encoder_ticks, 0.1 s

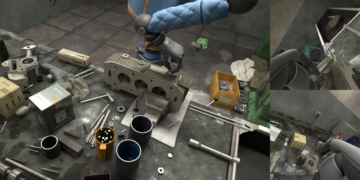R joints 106 0 -106 85 -112 74 -89, 524 79 366, 0 0 -100, 100 0 0, 96, tips 17 -13 122, 29 106 123, 6 107 125, -18 107 121. L joints 75 69 -108 118 -94 109 2, 218 422 184, -31 -7 -95, 68 -72 -17, 2, tips 15 -33 123, 25 -60 125, 6 -45 63, -14 -43 56. Torso joints 504. Camera 712 892 647, -42 -61 -68, -87 49 9
3257,2049,846,3016,778,2886,1038,96,17,-13,122,29,106,123,6,107,125,-18,107,121,2897,2839,816,3387,981,3286,2076,2,15,-33,123,25,-60,125,6,-45,63,-14,-43,56,504

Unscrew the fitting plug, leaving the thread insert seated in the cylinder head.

3257,2049,846,3016,778,2886,1038,96,17,-13,122,29,106,124,6,107,125,-18,107,121,2878,2881,863,3299,1126,3227,2172,0,20,-49,118,24,-41,117,6,-45,63,-13,-43,56,504
